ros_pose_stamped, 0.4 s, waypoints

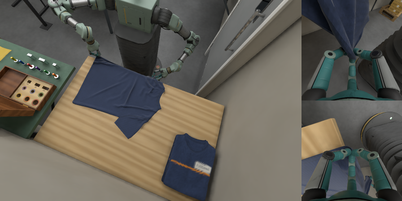R 370 -240 830, 0 0 -100, -71 71 0, 0, tips 0 -10 145, 6 4 143, -5 3 143. L 296 254 640, 52 -72 -45, -39 -68 62, 2, tips 0 11 143, 8 -4 143, -7 -3 143. Base. Camera 922 414 1822, -32 -8 -94, -36 93 4
right_pose: {position: {x: 0.3702, y: -0.2395, z: 0.8295}, orientation: {x: -0.383, y: 0.924, z: 0.002, w: 0.000}}
right_gripper: {position: 0.0000}
right_thumb: {thumb_x: 0.0000, thumb_y: -0.0102, thumb_z: 0.1448}
right_index: {index_x: 0.0058, index_y: 0.0039, index_z: 0.1430}
right_middle: {middle_x: -0.0055, middle_y: 0.0035, middle_z: 0.1433}
left_pose: {position: {x: 0.2965, y: 0.2538, z: 0.6404}, orientation: {x: 0.850, y: -0.071, z: 0.341, w: 0.395}}
left_gripper: {position: 0.0021}
left_thumb: {thumb_x: 0.0000, thumb_y: 0.0107, thumb_z: 0.1434}
left_index: {index_x: 0.0077, index_y: -0.0037, index_z: 0.1429}
left_middle: {middle_x: -0.0075, middle_y: -0.0025, middle_z: 0.1429}
base: {forward: 0.0000, left: 0.0000, turn_left: 0.000}

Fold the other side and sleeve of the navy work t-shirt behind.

right_pose: {position: {x: 0.3703, y: -0.2396, z: 0.8300}, orientation: {x: -0.383, y: 0.924, z: -0.001, w: 0.007}}
right_thumb: {thumb_x: 0.0000, thumb_y: -0.0038, thumb_z: 0.1412}
right_index: {index_x: -0.0011, index_y: -0.0010, index_z: 0.1387}
right_middle: {middle_x: 0.0014, middle_y: -0.0004, middle_z: 0.1388}
left_pose: {position: {x: 0.2576, y: 0.2583, z: 0.6681}, orientation: {x: 0.877, y: -0.090, z: 0.251, w: 0.399}}
left_gripper: {position: 0.0000}
left_thumb: {thumb_x: 0.0000, thumb_y: 0.0072, thumb_z: 0.1410}
left_index: {index_x: 0.0013, index_y: -0.0008, index_z: 0.1393}
left_middle: {middle_x: 0.0000, middle_y: -0.0002, middle_z: 0.1390}
base: {forward: 0.0002, left: 0.0000, turn_left: 0.000}
